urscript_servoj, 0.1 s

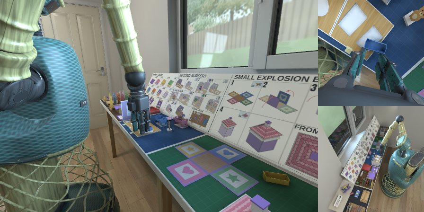R joints 143 14 35 138 -67 -32 37, 469 -45 44, 2 3 -100, 75 -66 0, 36. Torso joints 441. Camera 567 -686 304, -2 97 -24, 100 1 -5
servoj([2.4983, 0.2357, 0.6085, 2.4068, -1.1654, -0.5528, 0.6444])
rq_move(174)
set_torso([0.441])

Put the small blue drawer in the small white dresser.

servoj([2.5133, 0.1239, 0.6747, 2.4030, -1.1086, -0.5010, 0.8186])
rq_move(183)
